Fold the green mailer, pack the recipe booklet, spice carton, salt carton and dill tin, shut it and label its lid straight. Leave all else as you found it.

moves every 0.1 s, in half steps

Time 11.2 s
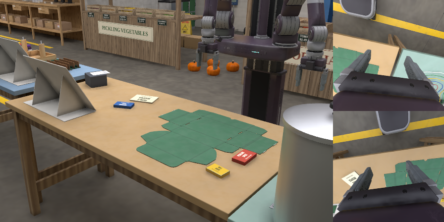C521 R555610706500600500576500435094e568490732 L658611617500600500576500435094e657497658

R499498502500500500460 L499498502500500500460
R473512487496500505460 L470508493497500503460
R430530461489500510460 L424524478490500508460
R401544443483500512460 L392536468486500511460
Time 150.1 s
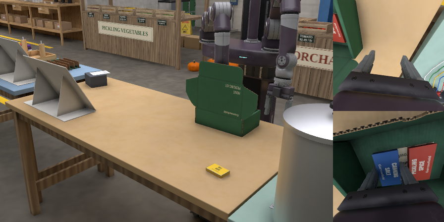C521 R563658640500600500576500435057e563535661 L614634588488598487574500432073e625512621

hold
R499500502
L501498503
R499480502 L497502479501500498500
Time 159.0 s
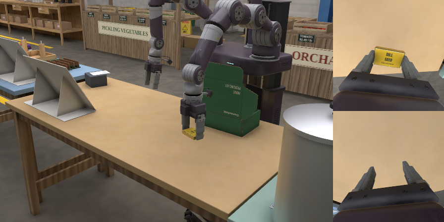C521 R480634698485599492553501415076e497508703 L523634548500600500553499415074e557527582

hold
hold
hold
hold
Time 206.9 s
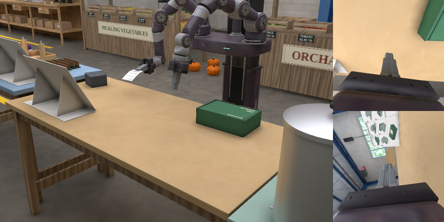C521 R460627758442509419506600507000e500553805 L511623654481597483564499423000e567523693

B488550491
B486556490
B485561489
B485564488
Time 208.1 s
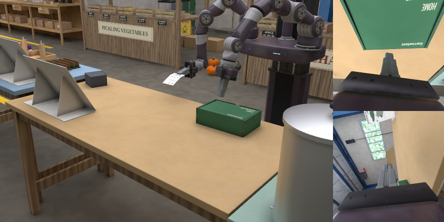C521 R520627732435509424506600507000e562554777 L562623624479597485557500418000e620523659

B498508498
hold
hold
hold
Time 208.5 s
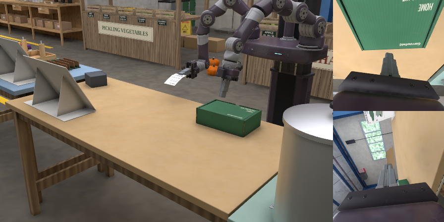C521 R521627732435509424506600506000e564554776 L562623624479597485557500418000e621523658

hold
hold
hold
hold
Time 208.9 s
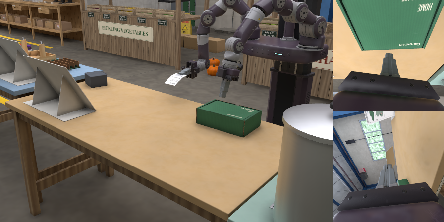C521 R521627732435509424506600507000e564554776 L562623624479597485557500418000e621523658

R490494449
R485490398
R506488377
R536484380
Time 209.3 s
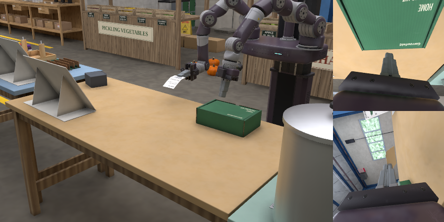C521 R520626715435509424506600507000e563553760 L562623624479597485557500418000e621523658

R557482385
R570484391
R575486396
R579488400
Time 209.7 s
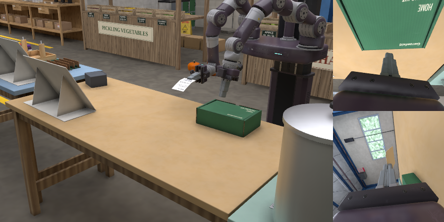C521 R533623691435509425506600507000e573549736 L562623624479597485557500418000e621523659

R583490402
R585492402
R587496406
R591498408
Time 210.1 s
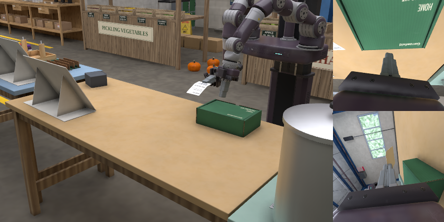C521 R548622673435509424506600507000e591548717 L562623624479597485557500418000e621523659

R592504410500498500500
R591510412
R590520414
R583524421
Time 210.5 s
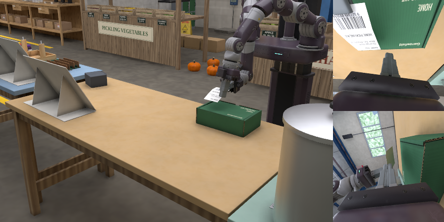C521 R570624651435508424505600507000e611552706 L562623624479597485557500418000e621523659

R553516452
R520504485
hold
hold
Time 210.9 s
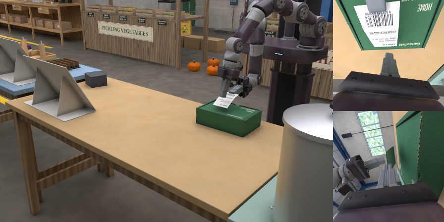C521 R577627644435509424505600507000e617555703 L562623623479597485557500418000e621523659

hold
hold
R501498503
R498498504 L500496504
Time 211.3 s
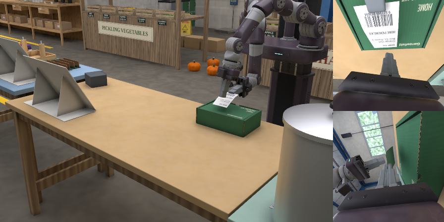C521 R577627645436509424506600507000e616555703 L562623623479597485557500418000e621523659

hold
hold
hold
R499524502501500498500 L497520507505500504500
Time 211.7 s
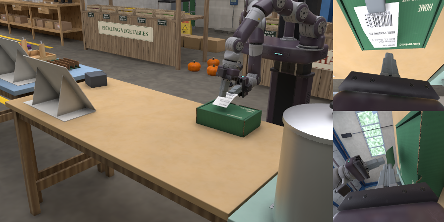C521 R576627645436509424506600507000e616555703 L562623624479597485557500418000e621523659

R495546502503500497500 L490542513510500507500
R497548503507500494500 L487552514512500508500
R500536504508500493500 L488548512510500507500
R504520506 L494528508
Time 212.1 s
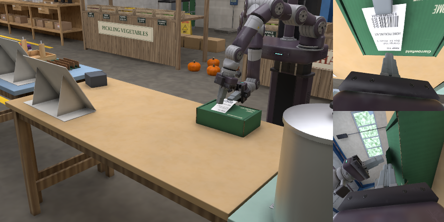C521 R576636645436514424509599511000e615561703 L560633626474596493557509418000e619531656

L500508504501500503500
hold
L501498503
R500498500
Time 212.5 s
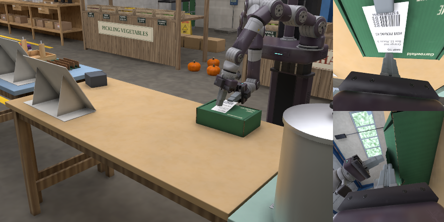C521 R576637645436515425510599512000e616561703 L559634626473596493556510418000e619531656

hold
hold
R500498500 L501498503
hold
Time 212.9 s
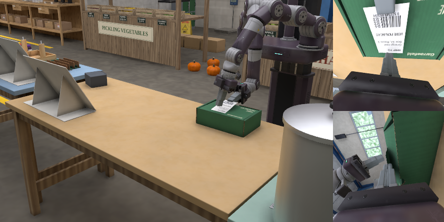C521 R576637645436515425510599512000e615561703 L559634627473596493556510418000e619532656

hold
R501498503
hold
L501508503
L501524503
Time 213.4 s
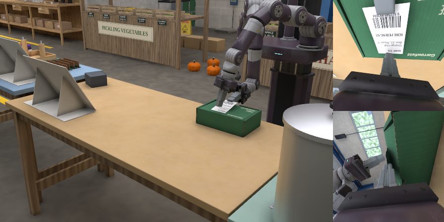C521 R576637645436515425510599512000e615561703 L559636627473596493556510418000e618532656

L501530503
L500524500
L500514500
L501506503
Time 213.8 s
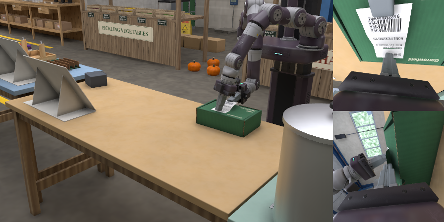C521 R576637645436515425510599512000e615561703 L559640627473596493556510418000e618536656

hold
hold
R503498503500500500514
hold
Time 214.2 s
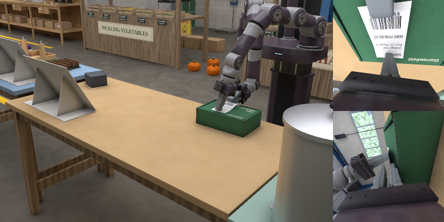C521 R576637645436515425510599512014e615561703 L559640627473596493556510418000e617536656

hold
hold
R507496510501500498500
R520492524504500495500
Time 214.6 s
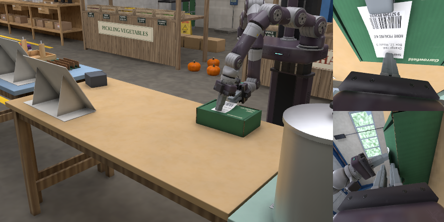C521 R577637646436517425511599513014e616560703 L559640627473596493556510418000e617536656

R534490540506500496500
R546494552506500496500
R538518546
R518554524
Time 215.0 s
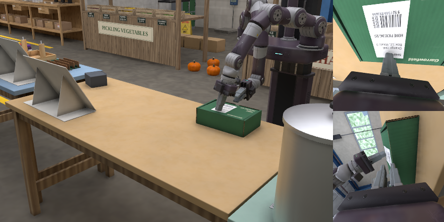C521 R585639655437521425513598516014e622557704 L559640627473596493556510418000e617537656

R498558499
R485530484
R485506484
R493500492
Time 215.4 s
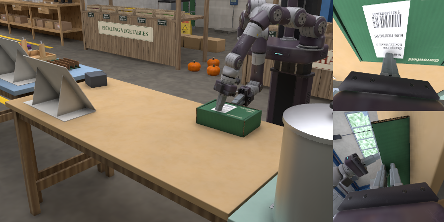C521 R583645653437520425513598516014e621565704 L559640627473596493556510418000e617536656

hold
hold
L516506518502500501500
L532506537
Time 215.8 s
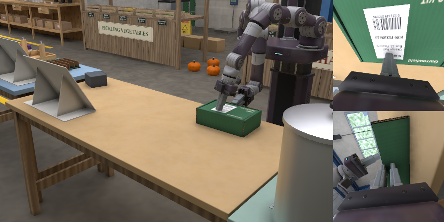C521 R583645653437520425513598516015e620565704 L560640628472596493556510418000e618535656

L542506548503500499500
L543506551
R498498499 L541508550
L541508550505500498500
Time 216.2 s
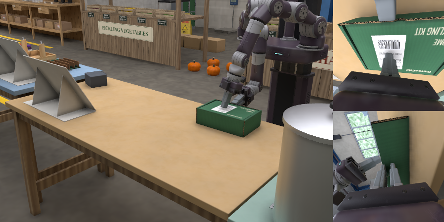C521 R583645653437521425513598516014e620565704 L568640637471596493556511418000e619529659

L544506549
L541502545
L528482530503500499500
L510460511
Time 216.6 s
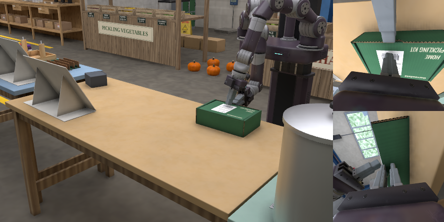C521 R582645653437520425513598516014e620565704 L574638644471596495556512418000e621524663

L502466501
hold
hold
hold
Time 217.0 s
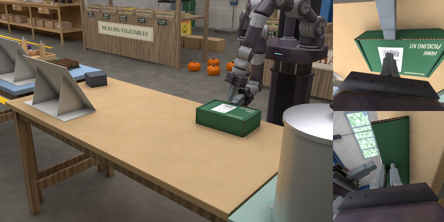C521 R582645653437521425513598516014e620565704 L574635644472596495556512418000e622520663

R507474528500500500540 L501468478498500499540
R509450553500500500540 L503440455496500498540
R491436558500500500540 L505428447496500498540
R469432554500502500510 L505430447497500497530
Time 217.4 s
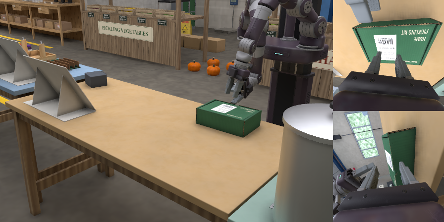C521 R582635662437522425514598517060e620556706 L575623635473596494556510418054e626514661

R458430553 L502430444497500497500
R457436551 L502434448496500498500
R474460532497500501500 L502458468
R491482514 L502484490
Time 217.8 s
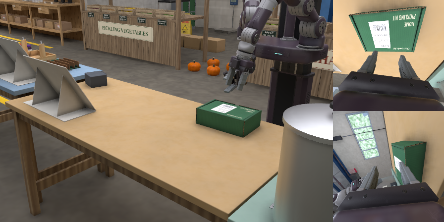C521 R575624670437521425514598516060e612544710 L575613626474596492556508418060e631509658

hold
hold
hold
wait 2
R501500503
